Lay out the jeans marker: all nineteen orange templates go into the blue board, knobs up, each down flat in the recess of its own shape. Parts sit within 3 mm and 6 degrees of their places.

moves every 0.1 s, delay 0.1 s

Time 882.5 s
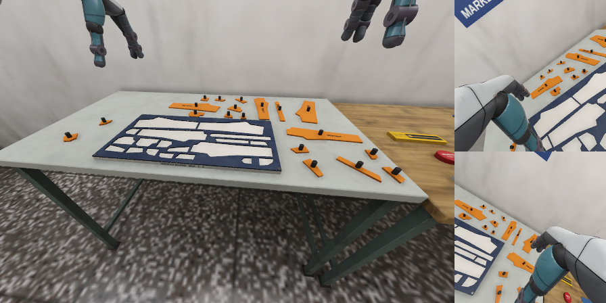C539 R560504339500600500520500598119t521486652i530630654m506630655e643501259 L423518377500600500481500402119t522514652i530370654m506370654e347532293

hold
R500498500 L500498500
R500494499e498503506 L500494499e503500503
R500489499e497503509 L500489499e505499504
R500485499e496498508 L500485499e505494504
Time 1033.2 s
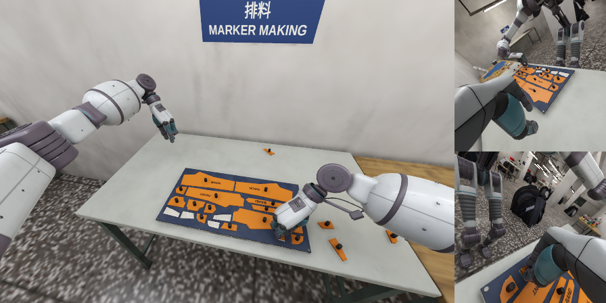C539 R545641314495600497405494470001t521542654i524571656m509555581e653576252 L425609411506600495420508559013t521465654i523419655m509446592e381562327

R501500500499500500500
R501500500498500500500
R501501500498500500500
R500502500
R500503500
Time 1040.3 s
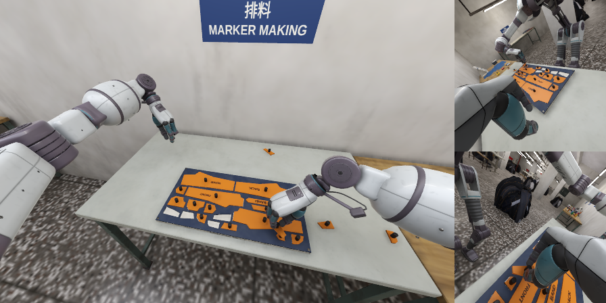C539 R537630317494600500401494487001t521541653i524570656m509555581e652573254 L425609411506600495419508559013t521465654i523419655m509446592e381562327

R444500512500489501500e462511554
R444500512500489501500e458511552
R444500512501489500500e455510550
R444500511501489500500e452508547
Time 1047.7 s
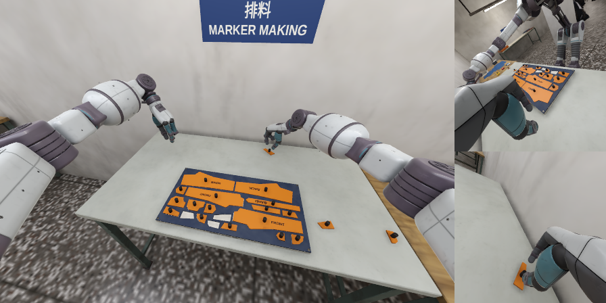C539 R561638437496600506444493583013t521534654i523582655m509554593e607572305 L425609411506600495419508559013t521465654i523419655m509446592e381562327

hold
hold
hold
R500504500
R500508500t500503500i500499500
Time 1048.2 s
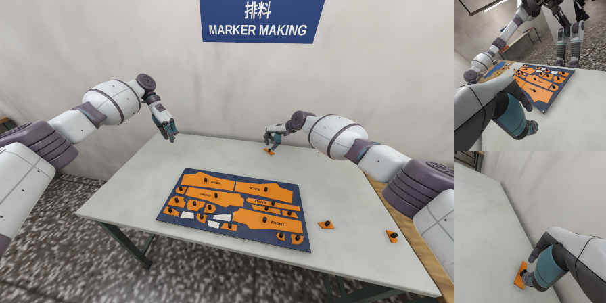C539 R561639437496600507444492583013t521534654i523582655m509554593e607573305 L425609411506600495420508559013t521465654i523419655m509446592e381562327

R500512500500500501500t500506500i501495500
R500513500
R500512500t500506500i501495500
R500508500t500505500i500495500
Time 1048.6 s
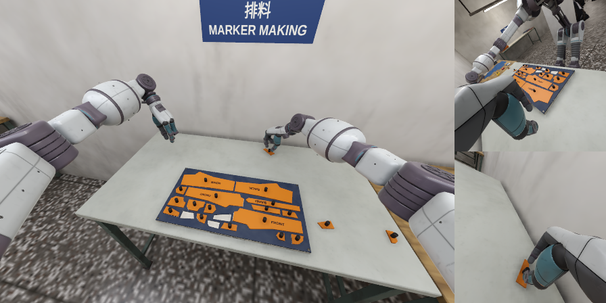C539 R561644437495600507444492583007t522539654i524578655m509554593e606575305 L425609411506600495420508559013t521465654i523419655m509446592e381562327

Rt500505500i500496500
Rt499505500i500495500
Rt500502499i500498499
Rt501505498i501495498m500500497
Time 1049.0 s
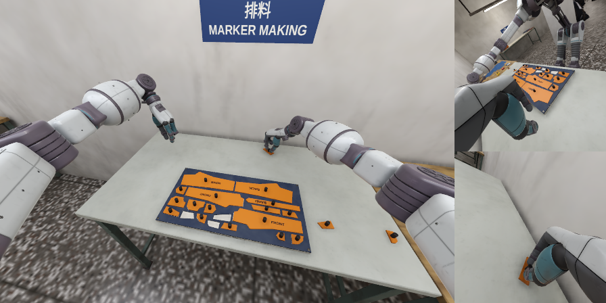C539 R561646437495600507444492583001t521543654i524575655m509554593e605576305 L425608411506600495420508559013t521465654i523419655m509446592e381562327

Rt501506498i501494498m500499496
Rt501507498
Rm500500496
R500495500m500500496
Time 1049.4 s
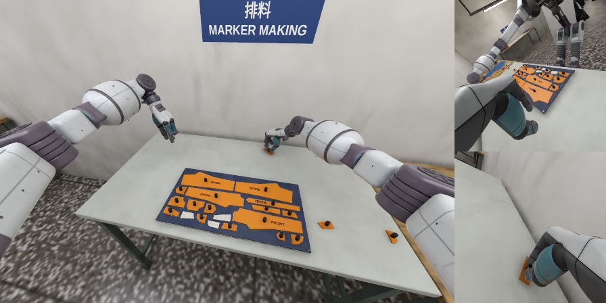C539 R561646437496600507444492583000t522544653i524574655m509553590e605576305 L425609411506600495419508559013t521465654i523419655m509446592e381562327

R499489498m500500496
R494476491500498500500m500500496
R488467482499495500500e520483492
R481467471499493500500m500500497e526482488
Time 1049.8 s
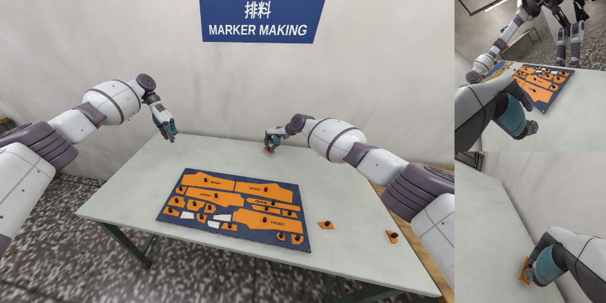C539 R560641435496600507443492582000t522544653i524574655m509554585e608574304 L425609411506600495419508559013t521465654i523419655m509446592e381562327

R475476460499491500500m500501497e528488483
R471488454499490500500e526496481
R470496453499489501500e522500482
R469502452499488501500e519503483
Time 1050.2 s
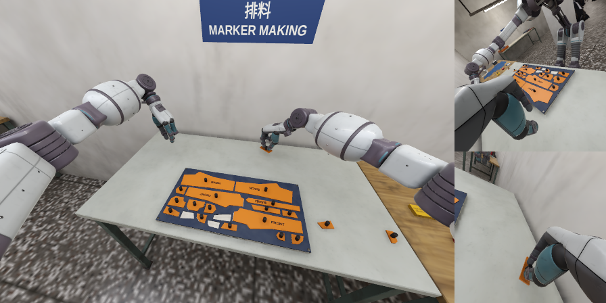C539 R550630421496600506434492575000t522544653i524574655m509555581e619569298 L425608411506600495420508559013t521465654i523419655m509446592e381562327

R469501452499488501500e516503485
R469500452499489500500e513502488
R469500452498489500500e511502489
R469501451498489501500e509503490
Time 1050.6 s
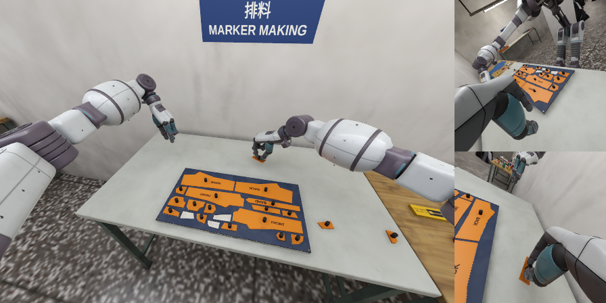C539 R537630400495600506423493563000t522544653i524574655m509555581e627569291 L425609411506600495420508559013t521465654i523419655m509446592e381562327

R469501452499488501500e508503491
R469501452499488500500e506502493
R469501452499489500500e504503495
R468500452499489501500e503503496
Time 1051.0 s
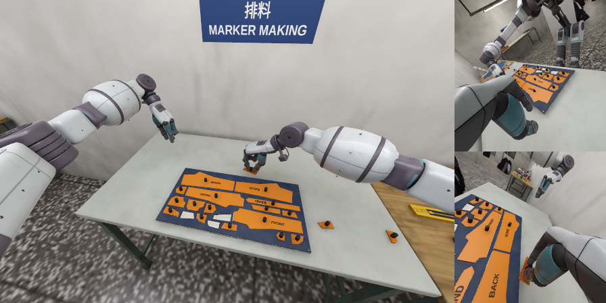C539 R524630379495600504413493549000t522544653i524574655m509555581e631570287 L425609411506600495419508559013t521465654i523419655m509446592e381562327

R469501452498489501500e501504498
R469500452498489500500e499503500
R469500452499489500500e498503501
R469501452499488500500e496504503
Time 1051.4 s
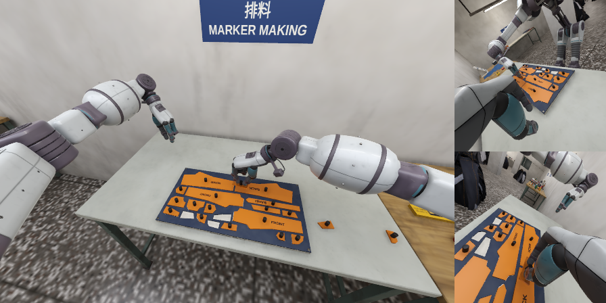C539 R511630359494600503407493535000t522544653i524574655m509555581e632571286 L425608411506600495420508559013t521465654i523419655m509446592e381562327

R470503453499489500500e494505504
R472508457499490500500e492508505
R476514463499491501500e492511504
R483520475499494501500
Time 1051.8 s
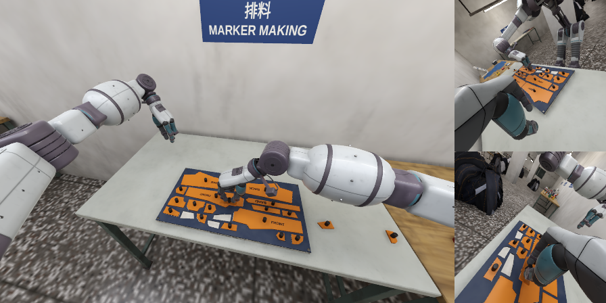C539 R499632339494600502402494520000t522544653i524574655m509555581e630573287 L425609411506600495420508559013t521465654i523419655m509446592e381562327

R491522487499497500500
R497517494
R499509499500499500500
R500503500
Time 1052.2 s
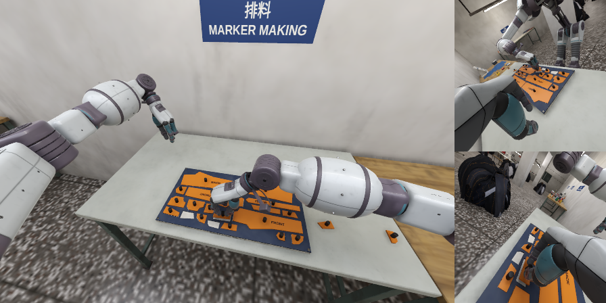C539 R494640332494600500401494514000t522544653i524574655m509555581e627578287 L425609411506600495420508559013t521465654i523419655m509446592e381562327

R500501500
hold
hold
R501501500500500502500
R501502499500500503500
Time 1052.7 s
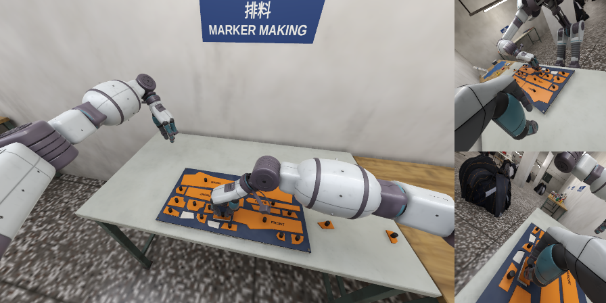C539 R494641332494600500401494513000t522544653i524574655m509555581e627579287 L425609411506600495420508559013t521465654i523419655m509446592e381562327

R501504500
R500504501
R500505501
R500504500
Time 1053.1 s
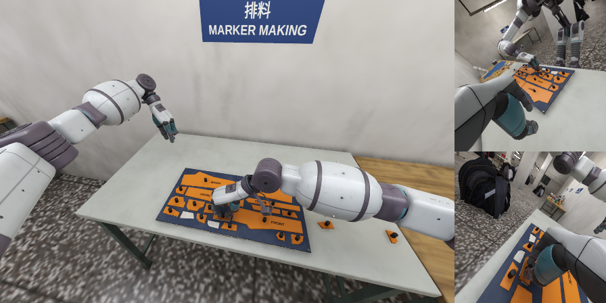C539 R494642332491600500401491513000t522544653i524574655m509555581e628580286 L425608411506600495419508559013t521465654i523419655m509446592e381562327

hold
R500501500
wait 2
Rt501503499i501497499
R500500500t500501500i500500501
Rt500499500i500501500
hold
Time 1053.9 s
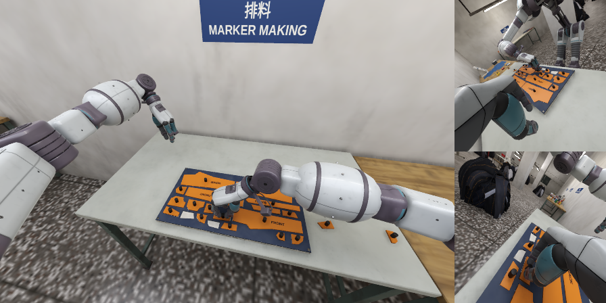C539 R494643332491600501401491513000t522544653i524574655m509555581e628581286 L425609411506600495420508559013t521465654i523419655m509446592e381562327

Rt500499500i500501499
Rt500499500
Rt500494500i499505500m500500501
Rt500490500i499507500m500500503
R500496500t500492500i499505500m500497505
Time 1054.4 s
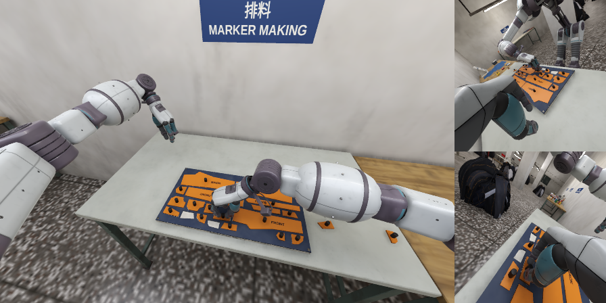C539 R494643332491600500401491513004t521541653i524577655m509555581e628581286 L425609411506600495420508559013t521465654i523419655m509446592e381562327

R501491500t500494500m500500508
R504484500t500499500
R510479499500499500500t500501500m499502504e508485498
R523483497500496500500m499500503
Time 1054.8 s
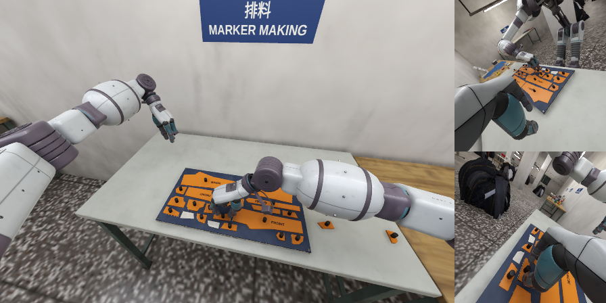C539 R495639332491600501401491513014t521533653i523582655m509554589e629579285 L425609411506600495420508559013t521465654i523419655m509446592e381562327

R537493496500493500500m500500503
R548499495499492500500
R554500495499491500500e527492468
R557501494500490500500e526491466
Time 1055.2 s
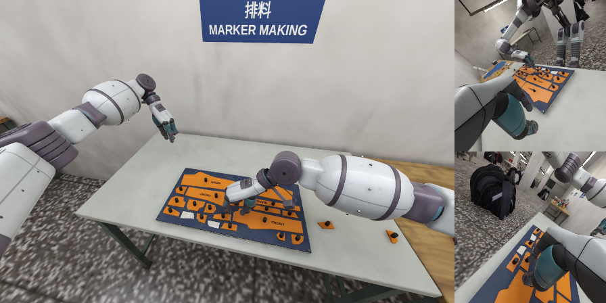C539 R509635330491600500400491505013t521534653i523582655m509554592e638575277 L425608411506600495419508559013t521465654i523419655m509446592e381562327

R557501494500490500500e524493466
R556501493499490499500e521494468
R556500494499490499500e518493471
R557500495499490499500e517492472
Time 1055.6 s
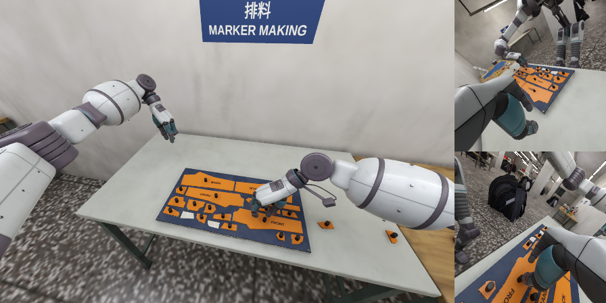C539 R533635327491600499401491491013t521534653i523582655m509554593e648572263 L425609411506600495419508559013t521465654i523419655m509446592e381562327

R557501494499490499500e515492473
R557501494499490499500e513492475
R557501494499490499500e511492477
R557501494500491499500e510492479
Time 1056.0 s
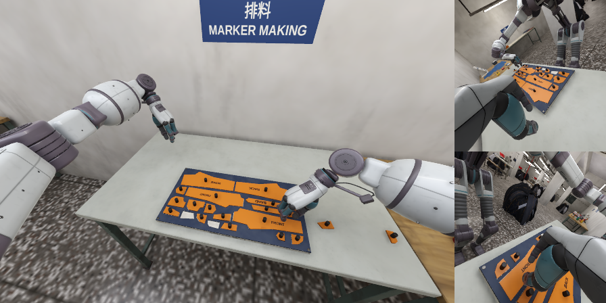C539 R557635325492600498403491476013t521534653i523582655m509554593e655568251 L425609411506600495420508559013t521465654i523419655m509446592e381562327

R557500495500491499500e509492480
R558501494499490499500e507493484
R557501494499490499500e506492485
R557501494499490499500e505494487
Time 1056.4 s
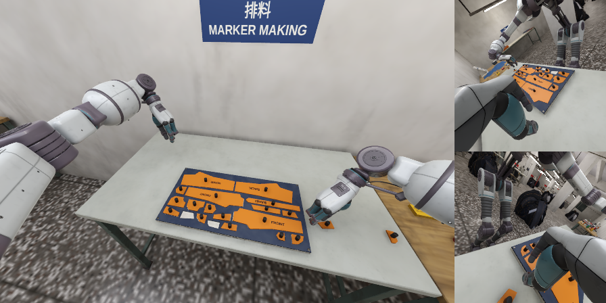C539 R581634322492600497407492463013t521534653i523582655m509554593e659565241 L425608411506600495419508559013t521465654i523419655m509446592e381562327

R557501495500490499500e504494489
R557502494500490499500e503495491
R557501494499490498500e503494492
R557501494499490498500
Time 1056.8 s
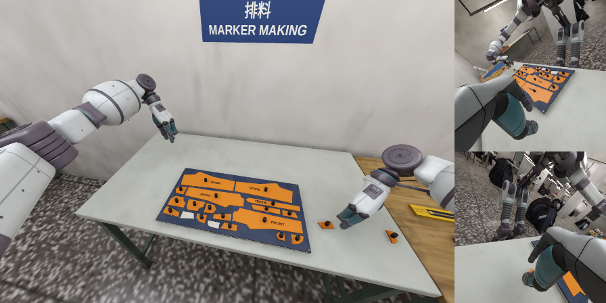C539 R603635320492600497413492452013t521534653i523582655m509554593e661562235 L425609411506600495419508559013t521465654i523419655m509446592e381562327

R558501494500490498500
R557500495500490499500
R556501494499490499500e500496501
R549501495499491498500
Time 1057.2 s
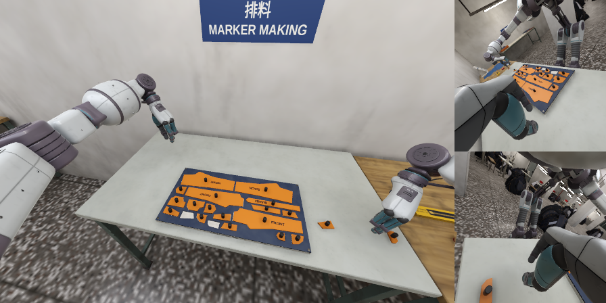C539 R630635317493600496422492439013t521534653i523582655m509554593e662561233 L425608411506600495419508559013t521465654i523419655m509446592e381562327

R539502497500493498500
R525507498
R512511499499498499500
R504511499
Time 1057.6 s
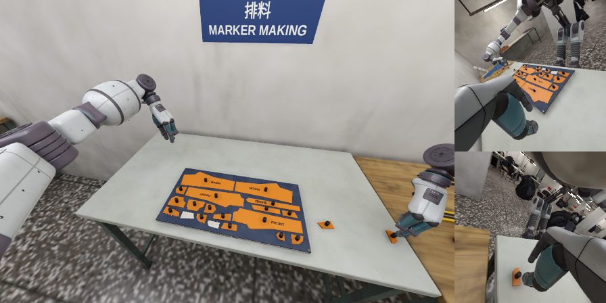C539 R646635316494600495428492431013t521534653i523582655m509554593e662561233 L425609411506600495419508559013t521465654i523419655m509446592e381562327

R501508500500499499500
R501504500
R500502500
hold
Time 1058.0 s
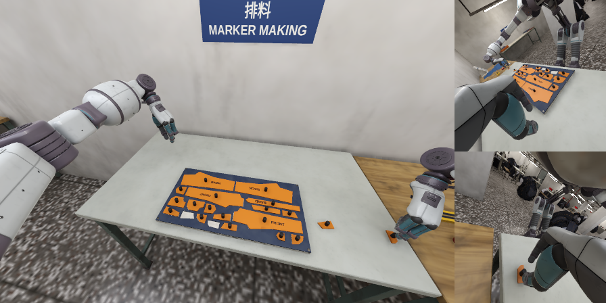C539 R648639315494600495429492430013t521534653i523582655m509554593e662562234 L425609411506600495419508559013t521465654i523419655m509446592e381562327

hold
R500504500
R500508500t500502500i500499500
R500511499t500505500i500496500
R500512499t500505500
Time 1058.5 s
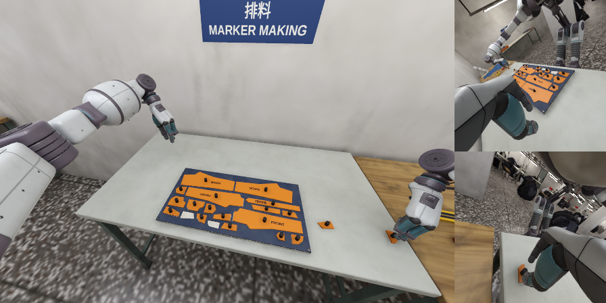C539 R648641315495600495429492430013t521535653i523581655m509554593e662562235 L425609411506600495420508559013t521465654i523419655m509446592e381562327

R500511500t500505500i501495500
R500508501t500505500i501495500
Rt500504500i501495500
R500501500t500505500i500495500
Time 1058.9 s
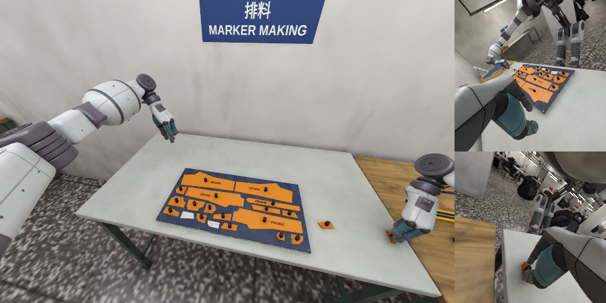C539 R648646315495600495429492430004t521541653i524576655m509554593e661564235 L425609411506600495420508559013t521465654i523419655m509446592e381562327

Rt500500499i499500500
Rt500503499i500497499m500500499
Rt501506498i501494498m500499496
hold
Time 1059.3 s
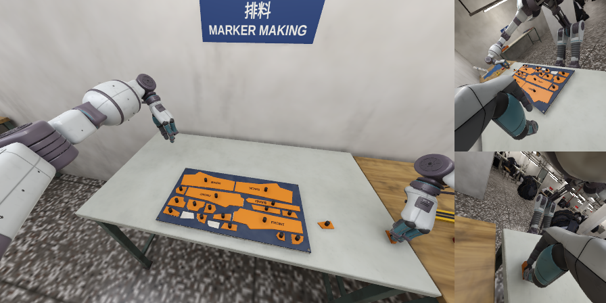C539 R648646315495600495429492430002t521542653i524574655m509554593e661564235 L425609411506600495420508559013t521465654i523419655m509446592e381562327

R500499500m500500496
R499495500m500500496
R497488500500501500500m500500496e502493498
R488478501500503500500m500500496e503489495
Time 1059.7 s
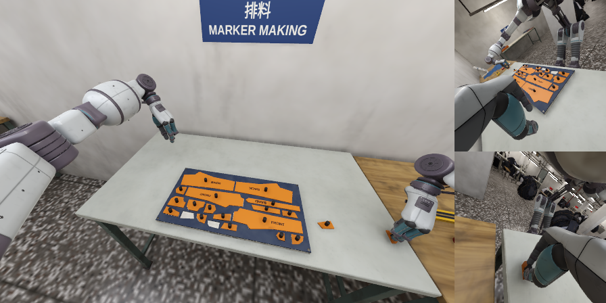C539 R648645315495600495429492430000t522543653i524573655m509554587e661564235 L425609411506600495420508559013t521465654i523419655m509446592e381562327

R477470502500506500500
R463475502500510500500m500500497
R452486502500513500500
R445495503500514501500m500501498
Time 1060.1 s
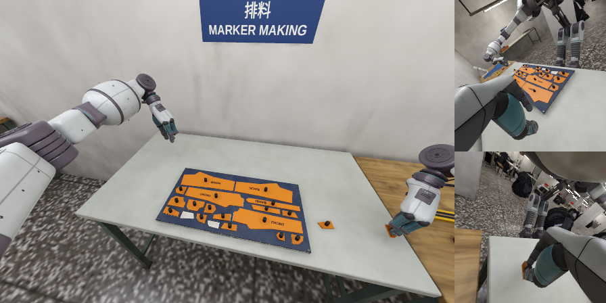C539 R639635316495600495423493437000t522543653i524573655m509554583e663560232 L425608411506600495419508559013t521465654i523419655m509446592e381562327

R443498503500515501500e501499496
R443500504500515501500e501498497
R443500503500515502500
R442500503500515502500
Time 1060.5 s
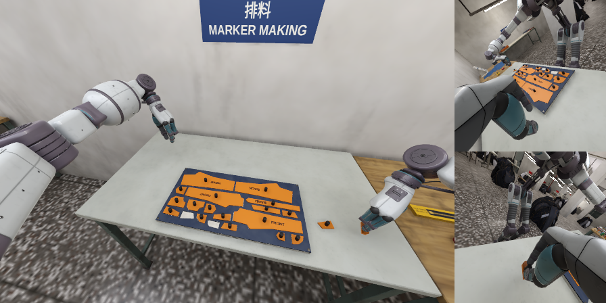C539 R615633317495600496411494455001t522543653i524573655m509555581e663560230 L425609411506600495420508559013t521465654i523419655m509446592e381562327

R443500503500516502500
R443501503501516501500e499502502
R443501504501515501500e499502504
R442500504501515502500e497504509
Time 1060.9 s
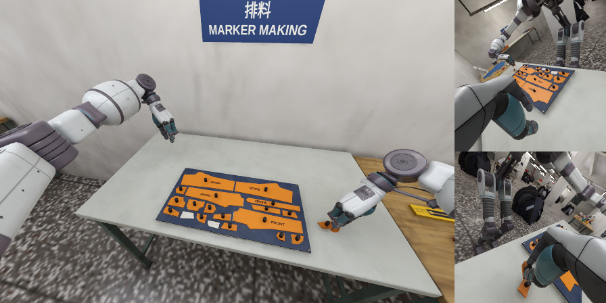C539 R590634318494600497403494476001t522543653i524573655m509555581e663562231 L425608411506600495420508559013t521465654i523419655m509446592e381562327

R442501503500515502500e496506512
R442500503501515501500
R442500503501515501500
R442501503501515501500
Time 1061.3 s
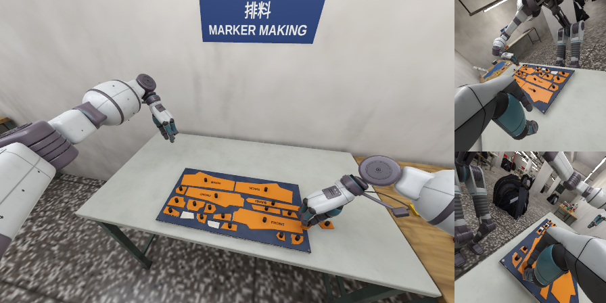C539 R566633320493600499400493497001t522543653i524573655m509555581e661564237 L425609411506600495420508559013t521465654i523419655m509446592e381562327

R443501504501515501500e491505525
R443500504501515501500
R442500504501516501500
R441500503501516501500
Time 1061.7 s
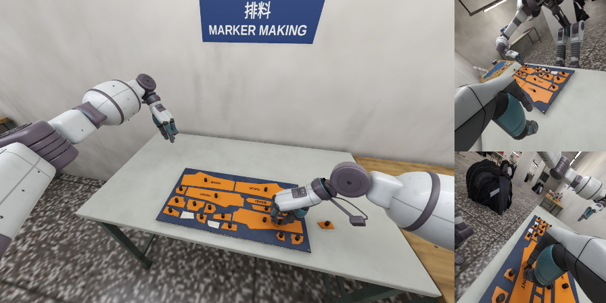C539 R544634321493600500402493517001t522543653i524573655m509555581e657566248 L425609411506600495420508559013t521465654i523419655m509446592e381562327

R442500503501515501500
R442500504501515501500
R442501504501515501500e469525540
R442501504502515501500e463528541
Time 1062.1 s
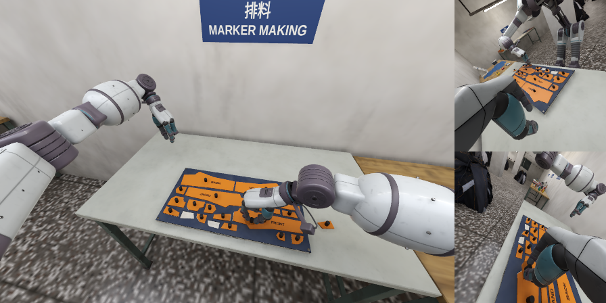C539 R517633323493600502409493541001t522543653i524573655m509555581e647574264 L425609411506600495420508559013t521465654i523419655m509446592e381562327

R443500504502515500500
R448500503501514500500
R456500503501511500500
R471504502501508500500
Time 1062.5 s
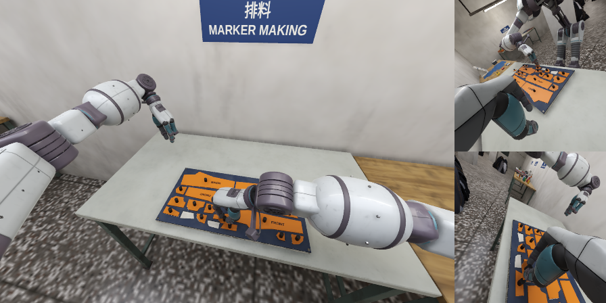C539 R493633324493600504420492559001t522543653i524573655m509555581e630586281 L425609411506600495420508559013t521465654i523419655m509446592e381562327

R484507502
R494513501
R499517500e499508496
R500515500e501506495
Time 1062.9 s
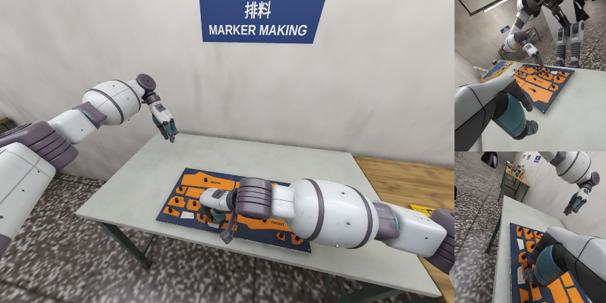C539 R485636325494600505424492565001t522543653i524573655m509555581e622593285 L425609411506600495420508559013t521465654i523419655m509446592e381562327

R500510500e501504496
R500505500501501500500e500503498
hold
hold
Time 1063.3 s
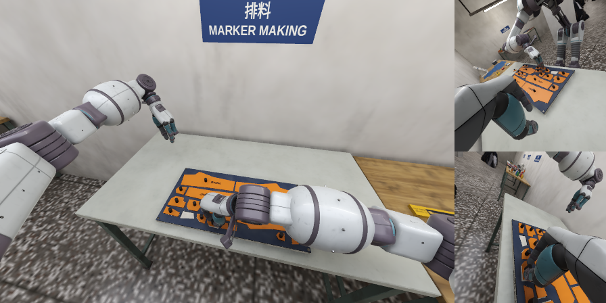C539 R485641325494600505424492565001t522543653i524573655m509555581e622595284 L425609411506600495419508559013t521465654i523419655m509446592e381562327

hold
R501500500499500501500
R501501501498501501500
R501503501
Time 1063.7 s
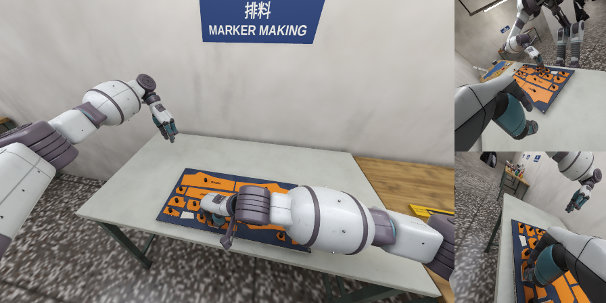C539 R485641325493600505425491565001t522543653i524573655m509555581e622595284 L425609411506600495420508559013t521465654i523419655m509446592e381562327

R500504501
R500505501
R500505501
hold
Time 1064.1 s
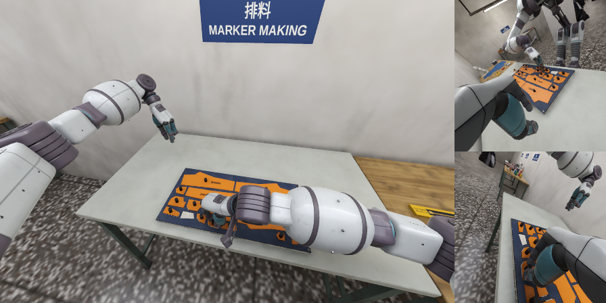C539 R485643325493600504425492566001t522543653i524573655m509555581e622596283 L425609411506600495419508559013t521465654i523419655m509446592e381562327

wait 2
R500501500t500504499i501496499
R500500500t500501500i500499500
Rt500499500i500501500
hold
Rt500499500i500501500
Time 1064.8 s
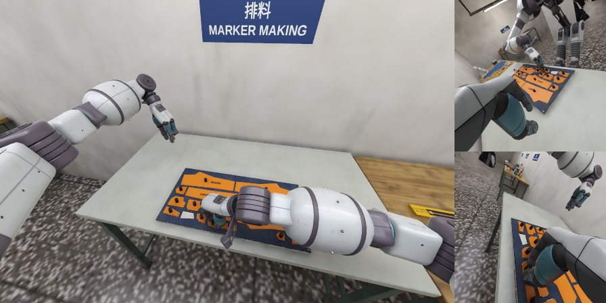C539 R485643325493600504425492566001t522543653i524573655m509555581e622596283 L425609411506600495420508559013t521465654i523419655m509446592e381562327

Rt500499500i500501500
Rt500497500i499503500
R500498500t500493500i499506500m500500503
R501493500t500494500i499506500m500498505
R506485500500502500500m500498506
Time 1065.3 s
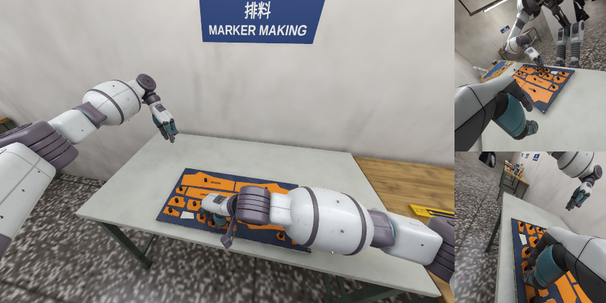C539 R485643325493600504425492566007t521539653i524577655m509555582e622596283 L425609411506600495420508559013t521465654i523419655m509446592e381562327

R516476500500507500500m500499505
R529474500500513500500m500499504
R543482499500519500500m500500503e527491477
R553492499500523500500m500500503e530494468
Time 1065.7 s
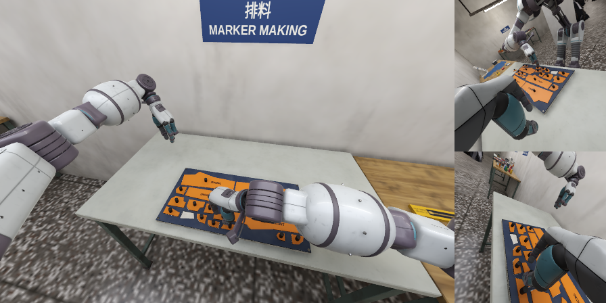C539 R492634325493600505432492573012t521535653i523581655m509553589e627593280 L425609411506600495420508559013t521465654i523419655m509446592e381562327

R557497500500525499500e530497464
R558500500500526499500m499501502e527497463
R558501500500526499500e525495464
R558501500500526499500e523494465
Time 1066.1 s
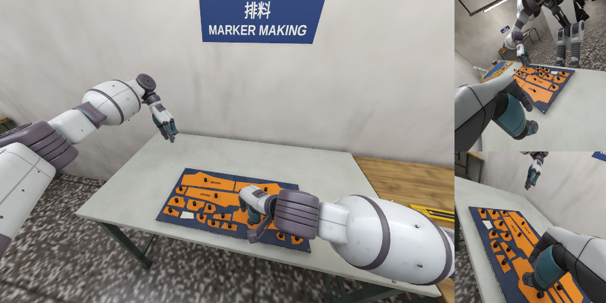C539 R519632326495600507467491594012t521535653i523581655m509553592e640590265 L425609411506600495420508559013t521465654i523419655m509446592e381562327

R559500500500526499500m500501501e520493466
R559501500500526498500e518491469
R558501500500526498500e516490472
R558501500499526499500e515490473
